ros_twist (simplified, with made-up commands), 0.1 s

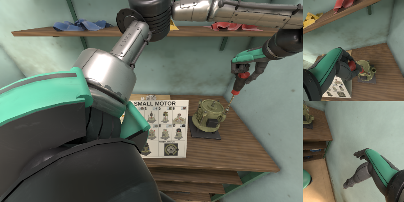R 260 -377 481, 0 0 -100, 99 14 0, 96, tips 15 -12 123, 21 106 124, 4 106 125, -13 107 122, -28 104 102. L 541 195 394, 26 -2 -96, -26 -96 -5, 14, tips 14 -26 124, 15 -66 125, 7 -45 63, -10 -43 56, -22 -42 51. Base. Head 57 39. Camera 50 71 587, 42 65 -63, 84 -55 -1

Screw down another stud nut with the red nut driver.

right_twist: {linear: {x: 0.000, y: 0.000, z: 0.000}, angular: {x: 0.00, y: 0.00, z: 0.00}}
right_gripper: {position: 0.096}
right_thumb: {thumb_x: 0.000, thumb_y: 0.000, thumb_z: 0.000}
right_index: {index_x: 0.000, index_y: 0.000, index_z: 0.000}
right_middle: {middle_x: 0.000, middle_y: 0.000, middle_z: 0.000}
right_ring: {ring_x: 0.000, ring_y: 0.000, ring_z: 0.000}
right_little: {little_x: 0.000, little_y: 0.000, little_z: 0.000}
left_twist: {linear: {x: 0.000, y: 0.000, z: 0.000}, angular: {x: 0.01, y: -0.02, z: 0.07}}
left_gripper: {position: 0.000}
left_thumb: {thumb_x: 0.000, thumb_y: 0.000, thumb_z: 0.000}
left_index: {index_x: 0.000, index_y: 0.000, index_z: 0.000}
left_middle: {middle_x: 0.000, middle_y: 0.000, middle_z: 0.000}
left_ring: {ring_x: 0.000, ring_y: 0.000, ring_z: 0.000}
left_little: {little_x: 0.000, little_y: 0.000, little_z: 0.000}
cmd_vel: {linear: {x: 0.000, y: 0.000}, angular: {z: 0.00}}
head: {pan: 0.00, tilt: 0.00}
